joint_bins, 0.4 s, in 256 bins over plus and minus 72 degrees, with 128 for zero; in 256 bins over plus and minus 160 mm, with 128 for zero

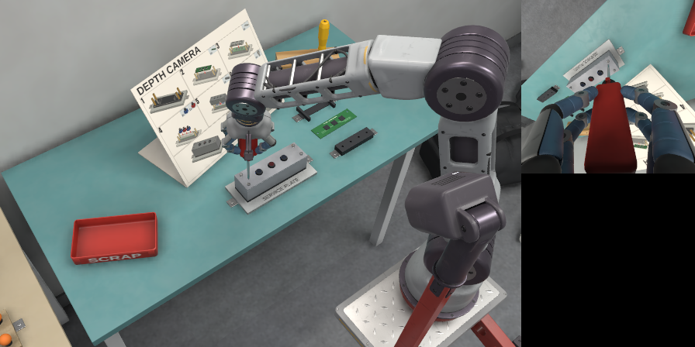R joints -32 10 110 -22 54 -11, 762 198 234, 28 -18 -94, 56 83 1, 31, tips 19 -22 146, 18 26 146, -18 30 146, -18 -21 146. Torso joints 333. Camera 92 653 1150, 50 -36 -79, -59 -81 0

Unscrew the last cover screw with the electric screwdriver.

128 129 130 127 126 129 34 128 128 128 128 128 128 128 128 128 128 128 128 128
